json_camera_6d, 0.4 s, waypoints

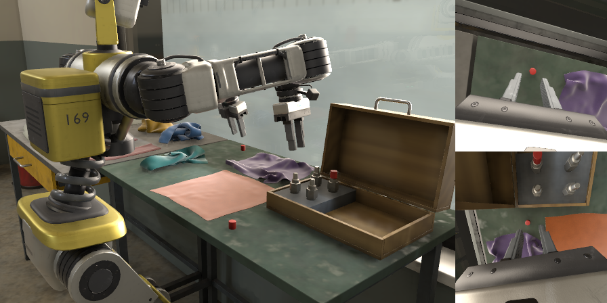R 190 -19 1192, 15 98 14, -66 21 -72, 32. L 40 -72 1584, 25 85 46, 62 22 -75, 40. Base. Camera 1207, -1 -96 -28
{"right": {"position": [0.190, -0.019, 1.192], "rotation": [0.737, -0.016, -0.676, -0.659, 0.210, -0.722], "gripper": 0.032}, "left": {"position": [0.040, -0.072, 1.584], "rotation": [0.745, -0.471, 0.471, 0.617, 0.222, -0.755], "gripper": 0.040}, "base": [0.000, 0.000, 0.000]}

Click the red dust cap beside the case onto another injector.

{"right": {"position": [0.203, 0.055, 1.225], "rotation": [0.653, -0.003, -0.757, -0.743, 0.191, -0.642], "gripper": 0.032}, "left": {"position": [0.040, -0.072, 1.583], "rotation": [0.746, -0.471, 0.471, 0.617, 0.222, -0.755], "gripper": 0.040}, "base": [0.000, 0.000, 0.000]}
